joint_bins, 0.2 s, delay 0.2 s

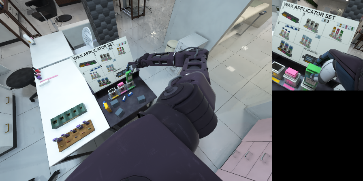R joints 31 73 -59 92 70 -21 41, 484 -337 224, 8 42 -90, 98 -21 -1, 20, tips 12 19 104, 20 51 106, 5 52 105, -8 34 51, -18 33 46. Torso joints 816. Base. Head -44 61. Camera 98 -49 784, 35 -33 -88, -69 -72 0

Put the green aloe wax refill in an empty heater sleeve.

126 125 127 123 129 132 125 18 128 128 128 128 128 128 128 128 128 128 128 128 128 128 128 128 128 128 128 128 128
